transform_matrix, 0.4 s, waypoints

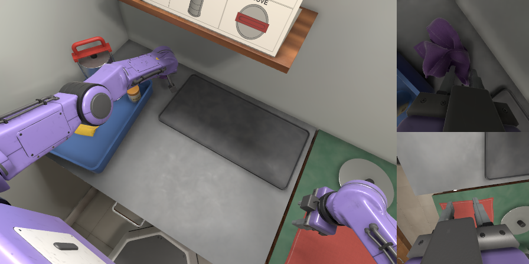R 455 -288 152, -1 8 -100, 100 9 0, 46. L 711 380 32, 35 38 -86, 74 -67 0, 36. Base. Camera 219 -79 798, 40 22 -89, 55 -84 4
right matrix: -0.091 0.996 -0.007 0.455 0.992 0.092 0.085 -0.288 0.085 0.001 -0.996 0.152; gripper: 0.046
left matrix: 0.578 0.738 0.347 0.711 0.632 -0.675 0.382 0.380 0.516 -0.001 -0.857 0.032; gripper: 0.036
base: 0.000 0.000 0.000

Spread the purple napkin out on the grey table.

left matrix: 0.578 0.738 0.348 0.711 0.631 -0.675 0.383 0.380 0.518 -0.001 -0.856 0.031; gripper: 0.026
